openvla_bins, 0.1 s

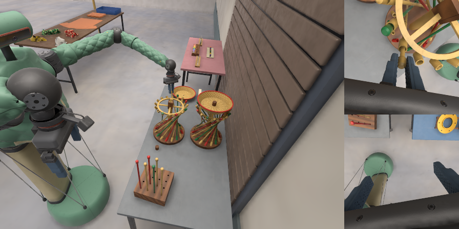R -282 108 494, -6 75 66, 8 66 -75, 110. L -7 -183 1438, 4 90 42, -85 25 -46, 15. Base. Camera 1868, 5 -75 -66

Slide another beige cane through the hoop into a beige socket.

128 128 128 128 128 128 255 130 134 129 127 128 128 64 128 128 128
